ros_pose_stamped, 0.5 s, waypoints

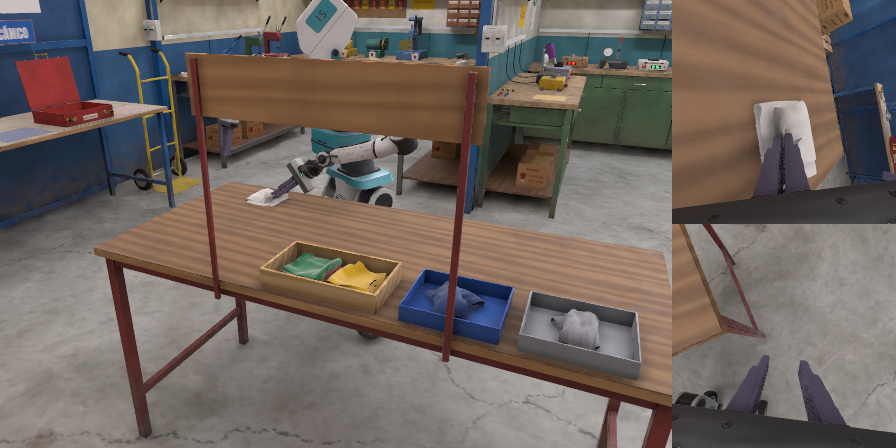R 468 -297 895, 21 6 -98, 2 -100 -6, 44. L 450 172 828, 55 -57 -61, 30 -55 78, 3. Base. Camera 1278 1944 1523, -49 -78 -39, -85 53 0
right_pose: {position: {x: 0.4682, y: -0.2973, z: 0.8947}, orientation: {x: -0.994, y: -0.006, z: -0.105, w: 0.029}}
right_gripper: {position: 0.0439}
left_pose: {position: {x: 0.4501, y: 0.1724, z: 0.8280}, orientation: {x: 0.857, y: 0.265, z: 0.198, w: 0.396}}
left_gripper: {position: 0.0033}
base: {forward: 0.0000, left: 0.0000, turn_left: 0.000}

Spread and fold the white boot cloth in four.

right_pose: {position: {x: 0.4685, y: -0.2970, z: 0.8946}, orientation: {x: -0.994, y: -0.007, z: -0.105, w: 0.029}}
left_pose: {position: {x: 0.4494, y: 0.1743, z: 0.8279}, orientation: {x: 0.856, y: 0.265, z: 0.198, w: 0.397}}
left_gripper: {position: 0.0002}
